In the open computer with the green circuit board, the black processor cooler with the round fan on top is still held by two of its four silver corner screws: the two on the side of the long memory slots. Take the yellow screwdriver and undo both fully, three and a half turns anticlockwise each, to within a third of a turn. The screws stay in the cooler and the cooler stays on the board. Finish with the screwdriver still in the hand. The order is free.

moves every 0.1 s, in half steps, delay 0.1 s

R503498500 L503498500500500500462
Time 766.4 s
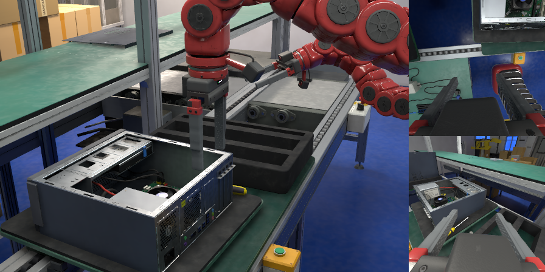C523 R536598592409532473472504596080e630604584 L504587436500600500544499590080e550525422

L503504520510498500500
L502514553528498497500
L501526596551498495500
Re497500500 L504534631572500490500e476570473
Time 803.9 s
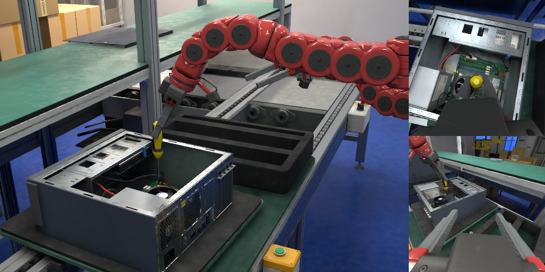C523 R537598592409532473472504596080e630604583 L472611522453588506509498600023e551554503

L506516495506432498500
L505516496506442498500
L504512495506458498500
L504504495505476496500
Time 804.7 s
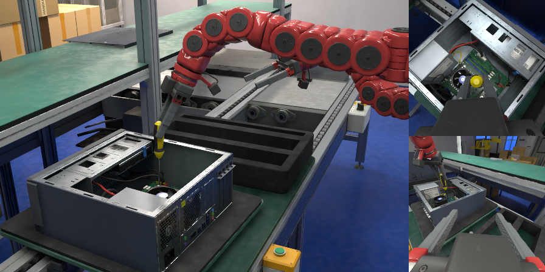C523 R536599592409532473472504596080e630604583 L472611521454588490471495596023e551550509

L505488496500500503500
hold
hold
hold
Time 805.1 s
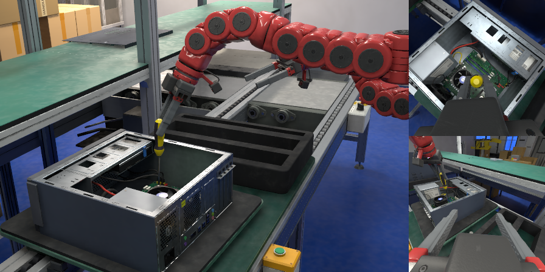C523 R537599592409532473472504596080e630604583 L473609521453588490471495596023e551551509

hold
hold
L503500498500520500500
L502500499497544500500
L496500501494578499500
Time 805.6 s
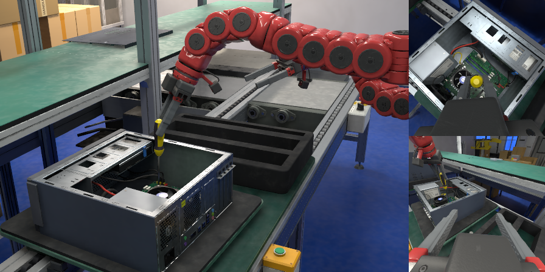C523 R537599592409532473472504596080e630604583 L472609521453588492475495597023e552553508

L494498505493604498500
L494494505494622499500
L498498501496628501500
L504496499496632505500
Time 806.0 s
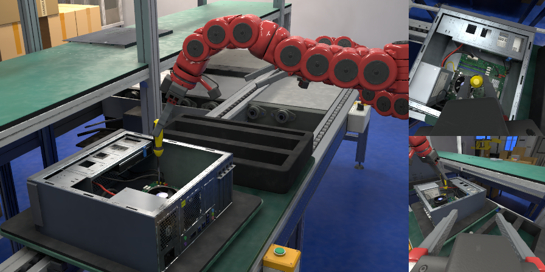C523 R536599592409532472472504596080e630604583 L472610522456589514529499596023e548558495

L510496497498630507500
L513494498498614507500
L509492499501590504500
L506492498500556503500
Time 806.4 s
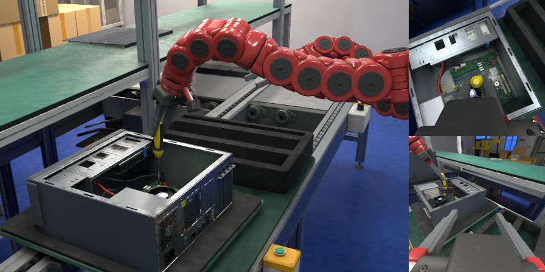C523 R536599592409532473472504596080e630604583 L473610522471588537583503556023e539557482

hold
L504496499
L503496498
L502500499
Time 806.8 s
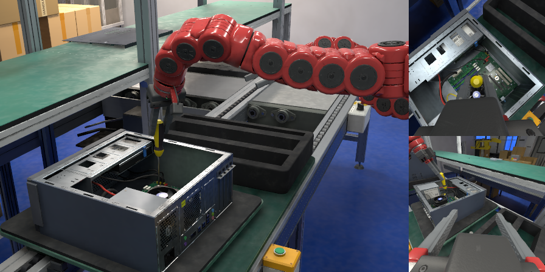C523 R536599592409532473472504596080e630604583 L473610522478588542591504540023e536554480

L502504499
L502508499
L502510499
L502512499
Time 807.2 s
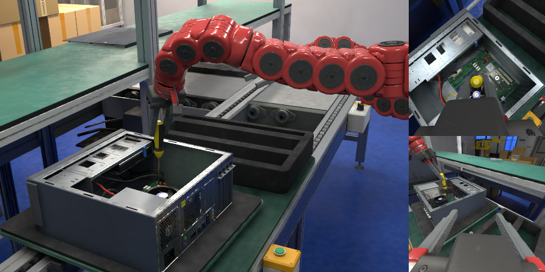C523 R536599592409532473472504596080e630604583 L473611522478588542591504540023e536554480

L502514499
L502516499502488499500
L500514500502476499500
L498514501503456498500
